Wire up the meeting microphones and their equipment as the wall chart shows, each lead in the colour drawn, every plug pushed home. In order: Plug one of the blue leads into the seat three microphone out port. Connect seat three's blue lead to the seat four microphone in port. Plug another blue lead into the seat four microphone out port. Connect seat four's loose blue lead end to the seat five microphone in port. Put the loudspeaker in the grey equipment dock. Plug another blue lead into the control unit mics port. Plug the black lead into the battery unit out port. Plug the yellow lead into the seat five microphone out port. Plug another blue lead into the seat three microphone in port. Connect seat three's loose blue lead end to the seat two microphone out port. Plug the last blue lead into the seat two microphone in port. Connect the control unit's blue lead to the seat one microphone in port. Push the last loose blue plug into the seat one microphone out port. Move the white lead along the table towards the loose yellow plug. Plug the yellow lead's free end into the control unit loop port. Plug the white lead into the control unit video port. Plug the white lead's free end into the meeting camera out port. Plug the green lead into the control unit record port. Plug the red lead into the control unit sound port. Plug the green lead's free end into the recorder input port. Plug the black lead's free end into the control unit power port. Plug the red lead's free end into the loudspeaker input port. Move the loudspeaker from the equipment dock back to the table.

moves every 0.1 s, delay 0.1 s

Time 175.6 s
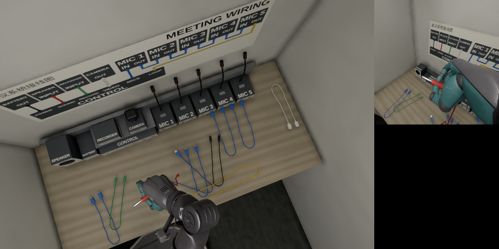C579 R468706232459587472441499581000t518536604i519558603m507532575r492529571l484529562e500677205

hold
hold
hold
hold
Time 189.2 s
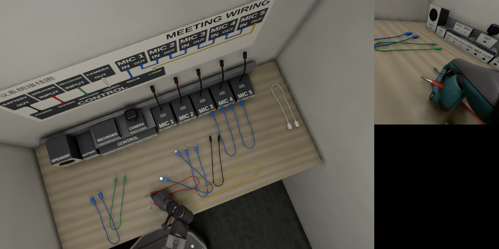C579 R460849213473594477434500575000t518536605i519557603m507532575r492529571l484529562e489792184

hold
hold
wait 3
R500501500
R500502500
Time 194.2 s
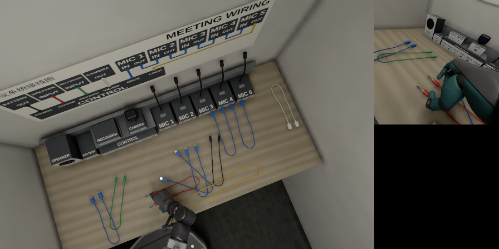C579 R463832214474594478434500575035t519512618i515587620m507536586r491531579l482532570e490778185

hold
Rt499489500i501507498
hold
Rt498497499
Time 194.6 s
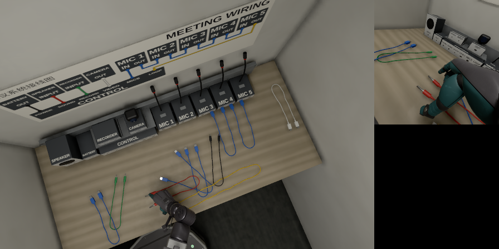C579 R463832214474594478434500575063t517491622i516603619m507536586r491531579l482532570e490778185

R494499502500501500500t498504500i500496501
R483497505t498508500i500493502
R475497512500506500500t499511500i500490503
R474498521500513500500t500511500
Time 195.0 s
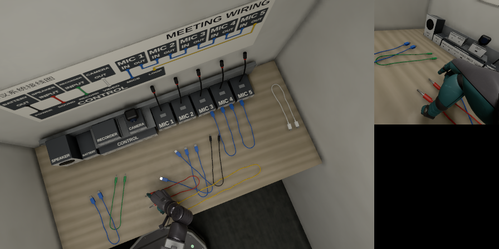C579 R457832217473594478437500578054t515498622i516597621m507536586r491531579l482532570e485777185

R475498526500517500500t500511500i500493502
R474499528500519500500t500511500i500493501
R471499527500520500500t499510500i499491501
R468500525500520500500t500507500i500490501
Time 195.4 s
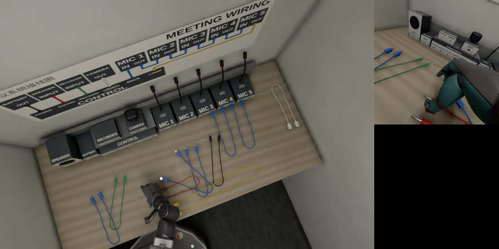C579 R447831226469594484456501590038t515509622i516588622m507536586r491531579l482532570e477777187

R466500521501519500500t500505500i500490501
R463500519501519500500t500504500i500490500
R460500516500520500500t500504500i500490500
R459501511500520500500t500505500
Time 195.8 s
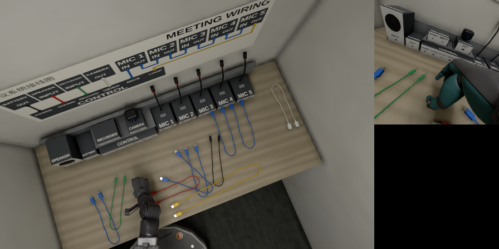C579 R433831235467594493482501598025t515516622i515576623m507536586r491531579l482532570e462777188

R458501506500520500500t500507500i500495500
R457500502500519500500t500507500
R457499497500519501500t501505498i501489498m500499499r500500498l501500500
R459500493500519501500t500499500i499500500m499500500r500500499l500500501
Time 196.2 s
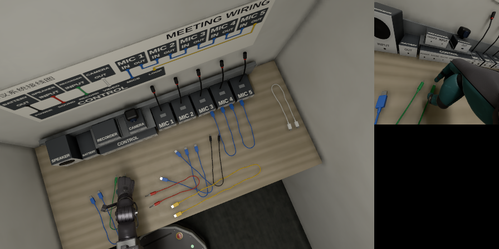C579 R413831236466594503513501599013t515524622i516568623m507536586r491531578l482532570e437777184

R461500488500519500500t500501500
R464500484500520500500i499505501
R468501480500520501500i500502500
R472503477500520501500
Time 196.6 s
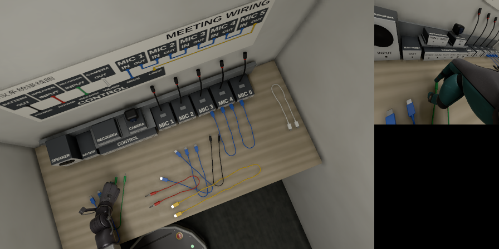C579 R398831229468594512539501592014t515524622i515570623m506536586r491532578l481532570e418777176

R478504475500519500500
R483505474499519500500
R487508472499519501500
R492511471499519501500
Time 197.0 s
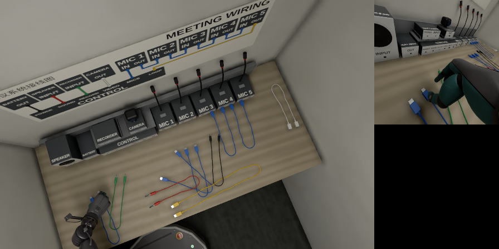C579 R390833218472594521563501578013t515525622i515570623m506536586r491532578l481532570e405778167

R492512474499519501500
R487513483499519500500
R483512492499517500500
R484510498499513500500
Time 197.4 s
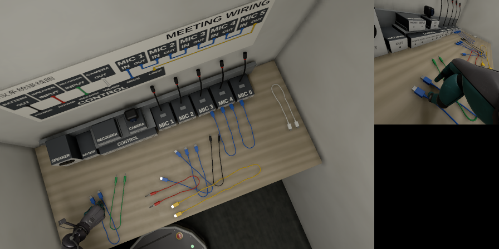C579 R385838210478594527581501559013t515525622i515570623m506536586r491532578l481532570e393783162

R489506501499509501500
R495503502
R499501501499501500500
hold
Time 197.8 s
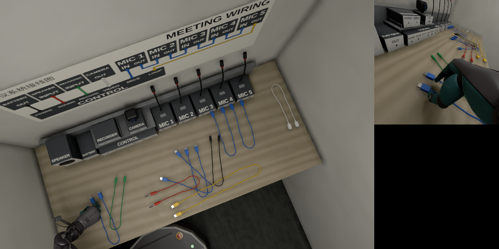C579 R382840210480594529585502552013t515525622i515570623m506536586r491532578l481532570e388784163

R501500501
hold
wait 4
R501500501
hold
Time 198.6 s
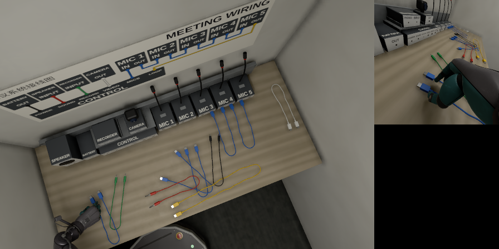C579 R383840210480594528585502552013t515525622i515570623m506536586r491532578l481532570e388784164

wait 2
R500501502
R499502504
R499503505
R499503505
R498503504
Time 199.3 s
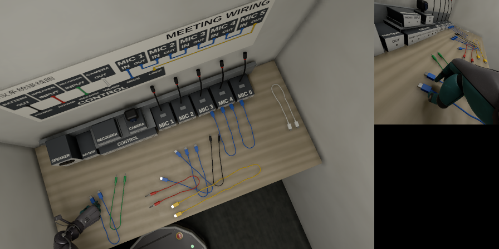C579 R382840211480594528585502552013t515525622i515570623m506536586r491532578l481532570e388785165

R498504504
R498504505
R499504505
R499504504499500501500
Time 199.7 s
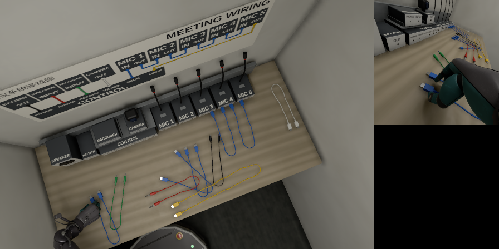C579 R381842213480594528585502552013t515525622i515570623m506536586r491532578l481532570e387786166

R499504504
R499504503
R499504503
R499505502
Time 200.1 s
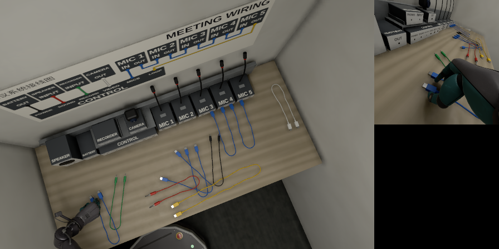C579 R381843214480594528585503552013t515525622i515570623m506536586r491532578l481532570e386787167

R500506502
R500506501
R500505501
R500504501
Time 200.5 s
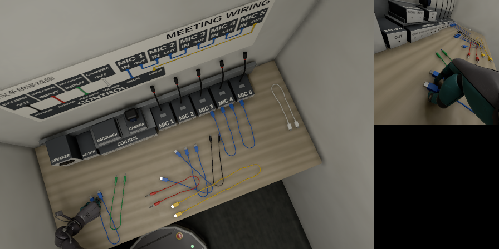C579 R380846214480594528585503552013t515525622i515570623m506536586r491532578l481532570e386790168

R501503501
R501503501
hold
R500502501
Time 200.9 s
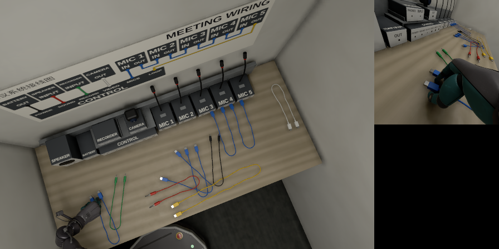C579 R380847214479594528585503552013t515525622i515570623m506536586r491532578l481532570e386790168

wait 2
R500500501
R500498501
hold
R501499501
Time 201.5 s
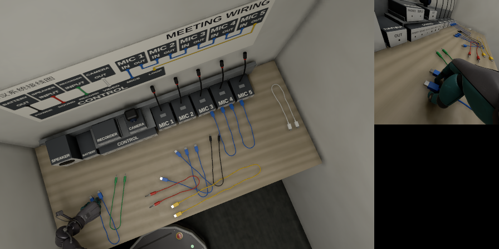C579 R380847214480594528585503552013t515525622i515570623m506536586r491532578l481532570e386790168

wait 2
Rt499502500i500495500
Rt500505500i501492499
Rt500505500
Rt500505500
